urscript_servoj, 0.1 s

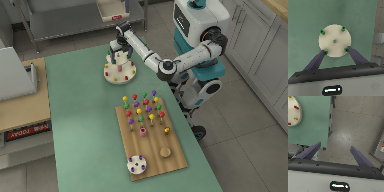R joints 113 79 -89 107 -78 112 -150, 370 -420 232, 0 0 -100, 0 -100 0, 128. L joints 86 19 -73 86 88 -91 -11, 501 1 160, 6 -25 -97, -97 -23 0, 100. Torso joints 322. Base. Camera 676 1048 1148, -18 -59 -79, -96 29 0
servoj([1.9714, 1.3869, -1.5457, 1.8715, -1.3664, 1.9464, -2.6166]) # right
rq_move(0) # right
servoj([1.5054, 0.3245, -1.2781, 1.4976, 1.5312, -1.5807, -0.1849]) # left
rq_move(56) # left
set_torso([0.322])
set_base([0.000, 0.000, 0.0000])

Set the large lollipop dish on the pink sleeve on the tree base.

servoj([1.4633, 0.3337, -1.2947, 1.5128, 1.4979, -1.5458, -0.1877]) # left
rq_move(76) # left
